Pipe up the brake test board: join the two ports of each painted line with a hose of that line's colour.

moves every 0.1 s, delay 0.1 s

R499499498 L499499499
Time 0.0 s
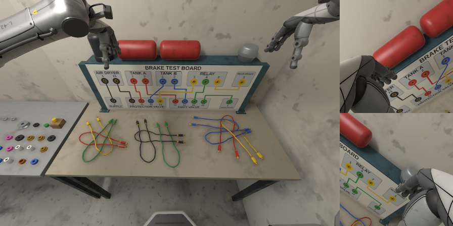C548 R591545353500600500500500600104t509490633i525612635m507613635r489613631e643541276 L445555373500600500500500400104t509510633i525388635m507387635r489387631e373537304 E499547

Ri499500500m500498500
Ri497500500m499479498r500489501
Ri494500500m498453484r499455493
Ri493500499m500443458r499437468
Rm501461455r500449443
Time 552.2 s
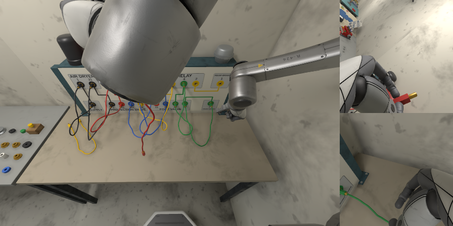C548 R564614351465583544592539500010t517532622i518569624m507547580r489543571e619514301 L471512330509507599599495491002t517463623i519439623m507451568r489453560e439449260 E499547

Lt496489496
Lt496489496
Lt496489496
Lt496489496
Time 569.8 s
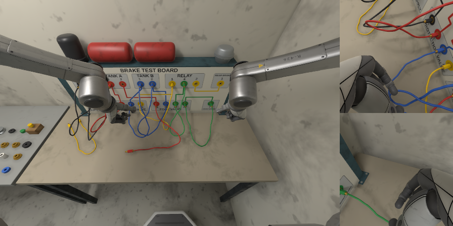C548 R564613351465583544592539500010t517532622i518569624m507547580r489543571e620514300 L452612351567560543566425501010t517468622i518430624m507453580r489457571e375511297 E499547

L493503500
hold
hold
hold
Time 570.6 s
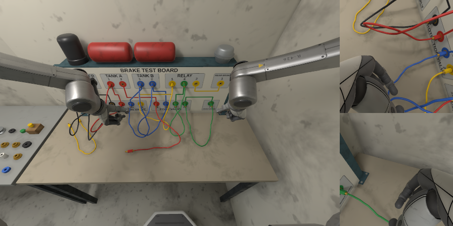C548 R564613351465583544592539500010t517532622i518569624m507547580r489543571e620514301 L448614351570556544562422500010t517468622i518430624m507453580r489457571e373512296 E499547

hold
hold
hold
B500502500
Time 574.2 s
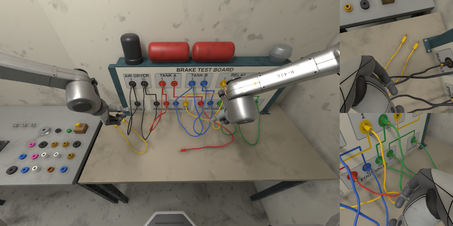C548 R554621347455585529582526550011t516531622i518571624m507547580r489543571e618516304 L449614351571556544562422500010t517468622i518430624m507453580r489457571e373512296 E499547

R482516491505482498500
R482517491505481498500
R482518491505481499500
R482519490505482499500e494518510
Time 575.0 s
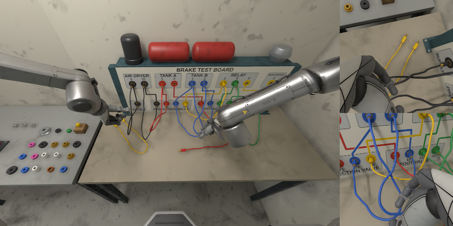C548 R538639339447584513543513590011t516531622i518571624m507547580r489543571e614533312 L449614351571556544562422500010t517468622i518430624m507453580r489457571e373513296 E499547

R484524491505481501500e541569471 Le502501502
R488524493505482501500e546577459
R491523494505482502500e535569458
R492524495505482503500e521554466
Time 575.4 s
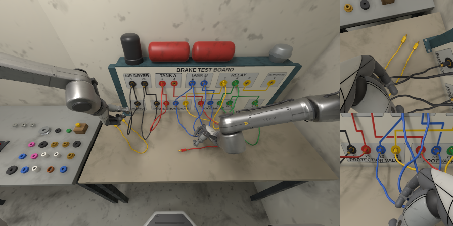C548 R531649336444583503517508598011t516531622i518571624m507547580r489543571e628560299 L449613351571556544562422500010t517468622i518430624m507453580r489457571e373512296 E499547

R491525496505482503500e511541476
R491525497505482503500e504529486
R493524498505483504500e500521492
R496523499503488503500e498520494
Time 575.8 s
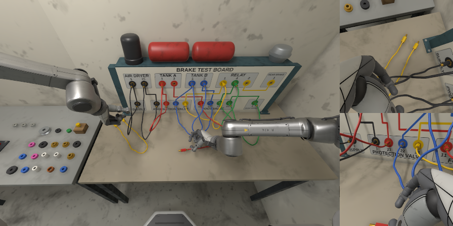C548 R527659335442581494491501600011t516531622i518571624m507547580r489543571e630573292 L449614351571556544562422500010t517468622i518430624m507453580r489457571e373512296 E499547

R499521499502494502500e498521493
R500512498e498514495
Re499506498
hold
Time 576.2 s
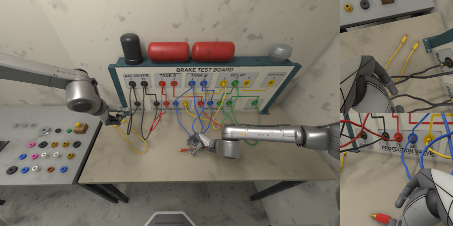C548 R526665334441580492485499599011t516531622i518571624m507547580r489543571e630579290 L449614351571556544562422500010t517468622i518430624m507453580r489457571e373512296 E499547

hold
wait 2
R501500499
R502500499
hold
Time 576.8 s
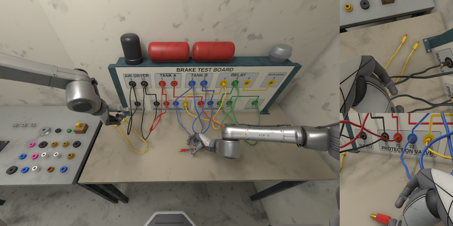C548 R527665334441580492485499599011t516531622i518571624m507547580r489543571e630579289 L449614351571556544562422500010t517468622i518430624m507453580r489457571e373512296 E499547

R501499499
hold
hold
R492506498499500499500e494512501
R485513496499501499500e490524499
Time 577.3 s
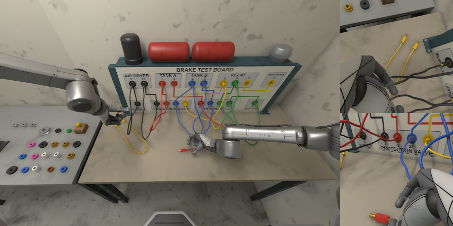C548 R527665334441580492486499599011t516531622i518571624m507547580r489543571e630580289 L449614351571556544562422500010t517468622i518430624m507453580r489457571e373512296 E499547

R485517496e489528496
R490515497e492524493
R495512498e494519493
R498510499e496513495
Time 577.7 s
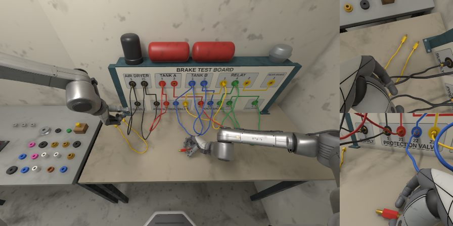C548 R522671333442581491486501599011t516531622i518571624m507547580r489543571e627589287 L449614351571556544562422500010t517468622i518430624m507453580r489457571e373512296 E499547

Re498507498
Rr500500501
Rt500503500i500497500
Rt500504501i500496501
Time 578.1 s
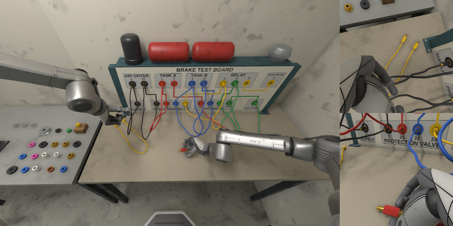C548 R521673334442581492486500599011t517531622i518570623m507547580r489543571e626592286 L449613352571556544562422500010t517468622i518430624m507453580r489457571e373512296 E499547

Ri500496501
Rt500504501i500496501
R501503498t501504500i501495500
Rt501505500i500499500
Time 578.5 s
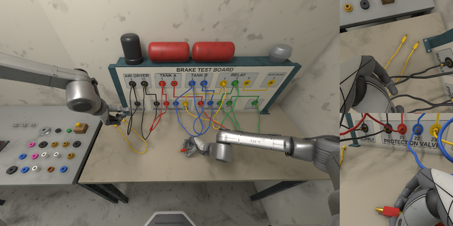C548 R521673334442581492486500599005t517535622i519566624m507547580r489543572e626592286 L449614352571556544562422500010t517468622i518430624m507453580r489457571e373512296 E499547

Rt501507498i501492497m500500499r500500499
Rt501515495i502485493m500500496r500500497
Rt502520491i504479488
Rt502520492i504480489m500500497r500500497 L501499499
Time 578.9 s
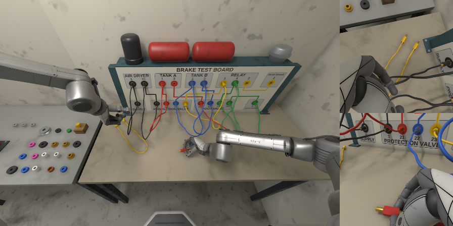C548 R521673334441581492486500599001t518538622i519564623m507547579r489543570e626592286 L449613352571556544562422500010t517468622i518430624m507453580r489457571e373512296 E499547

R501500498t502520492m500500497r500500497
R501496498t502520493m500500497r500500497
R501489499t502519493m500500497r500500497e503497498
R500482499t501514495i502485492m500500497r500501497e505497496
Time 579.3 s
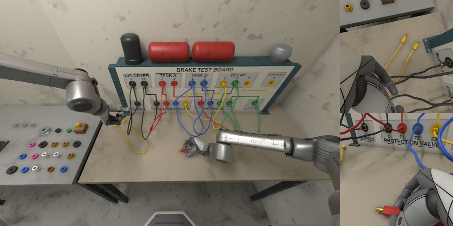C548 R522673333442581492486501599000t518539621i519563623m507547574r489544566e627592286 L449613352571556544562422500010t517468622i518430624m507453580r489457571e373512296 E499547

R500479499t500508498i501490496m500500497r500501497e506497495
R500476499t501508498i502491496m500500497r500501497e506496495
R500480499t501509497i502489495m500500497r500501497e504496497
Rt501512496i503487494m500501498
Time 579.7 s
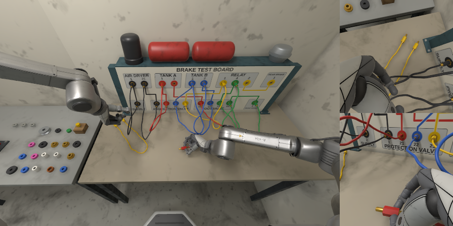C548 R522664333442581492487500599001t518538622i519564624m507547570r489545562e630590282 L449613351571556544562422500010t517468622i518430624m507453580r489457571e373512296 E499547

R499497499t501511496i502488494m500501498r500501499
Rt501509497i502490495m500501499r500502499
Rt501509497i501490495
Rt501509497
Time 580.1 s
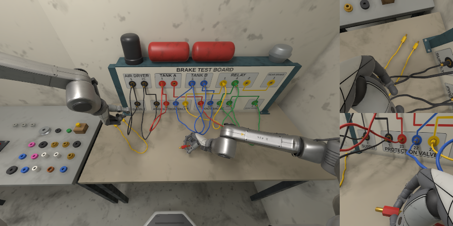C548 R521663333442581492486501599001t518538622i519564624m507548568r489546560e630590282 L449613351571556544562422500010t517468622i518430624m507453580r489457571e373512296 E499547

Rt500509497
hold
R500498499
R500490500500501500500
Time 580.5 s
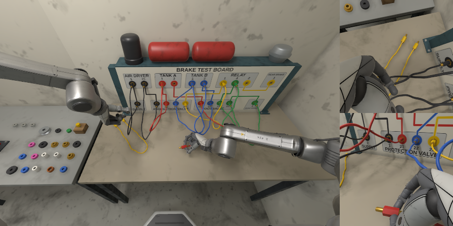C548 R521663333442581492486500599002t518538622i519564624m507548568r489547560e630590282 L449613351571556544562422500010t517468622i518430624m507453580r489457571e373512296 E499547

R500481501499503499500
R499475503496509498500
R497474505494515498500t501511496i502488494
R496474506493518498500t501513496i503486493
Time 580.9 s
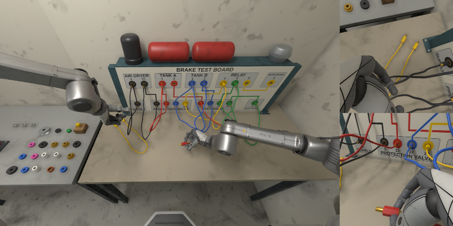C548 R521655335442581494495504600002t518538622i519564624m507548568r489547560e630589283 L449613351571556544562422500010t517468622i518430624m507453580r489457571e373512296 E499547

R495474508493519498500t501515494i503484491
R494474511493519498500t502517493i504482490
R494475513493518499500t502519492i504480489
R494475515492518500500t502520492i504479488
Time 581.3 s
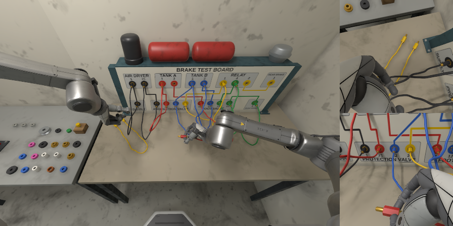C548 R519645339443582501522514597001t518539621i519563624m507548568r489547560e626592286 L449613352571556544562422500010t517468622i518430624m507453580r489457571e373512296 E499547

R493476516492519500500t502520492
R493477518493519501500t502520492
R492477519493519501500t502520492
R492478521493519502500t502520492
